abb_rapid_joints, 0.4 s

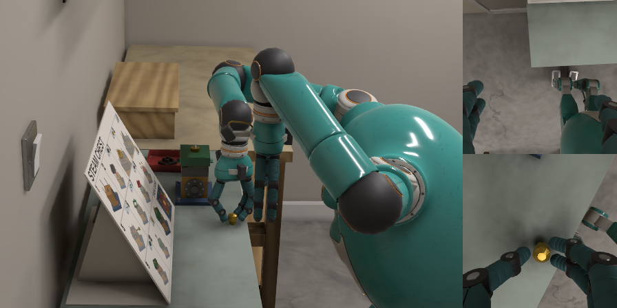R joints 123 45 -73 118 100 -90 -110, 379 -7 26, 0 0 -100, -87 -50 0, 22, tips 0 -20 146, 12 19 147, -12 20 147. L joints 143 106 -67 125 -48 114 -30, 316 310 220, 0 -1 -100, 0 -100 1, 126, tips 0 75 145, 12 -74 147, -12 -74 147. Torso joints 351. Camera 350 1574 792, 2 -93 -36, -100 -4 4
T_ROB_R: MoveAbsJ [123.1,45.4,-73.4,118.4,100.5,-89.5,-109.5], vmax, fine, tool0;
T_ROB_R: g_MoveTo 22.0;
T_ROB_R: Set_thumb [0.0,-19.9,145.7];
T_ROB_R: Set_index [11.5,18.8,146.9];
T_ROB_R: Set_middle [-11.5,19.8,146.9];
T_ROB_L: MoveAbsJ [142.7,106.0,-67.1,124.9,-48.3,113.5,-29.7], vmax, fine, tool0;
T_ROB_L: g_MoveTo 126.1;
T_ROB_L: Set_thumb [0.0,75.1,145.4];
T_ROB_L: Set_index [11.5,-74.0,146.6];
T_ROB_L: Set_middle [-11.5,-74.0,146.6];
Set_torso [351.3];

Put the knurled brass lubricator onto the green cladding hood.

T_ROB_R: g_MoveTo 0.0;
T_ROB_R: Set_thumb [0.0,-13.0,145.7];
T_ROB_R: Set_index [11.5,11.9,146.5];
T_ROB_R: Set_middle [-11.5,12.0,146.9];
